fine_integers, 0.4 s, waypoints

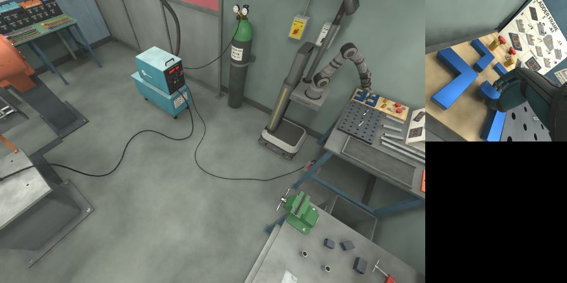R 431 190 222, 0 0 -100, 100 -1 0, 19, tips 13 22 104, 18 53 105, 3 54 105. Base. Camera 150 -1578 1325, -36 43 -83, 78 62 -2
43130,18988,22177,22304,22106,-3,1885,1310,2204,10418,1798,5313,10507,304,5385,10466,0,0,0

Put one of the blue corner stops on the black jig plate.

44490,15700,29156,22297,22108,-6,341,1609,5203,9112,1654,3240,9614,425,4218,10068,2,18,-2
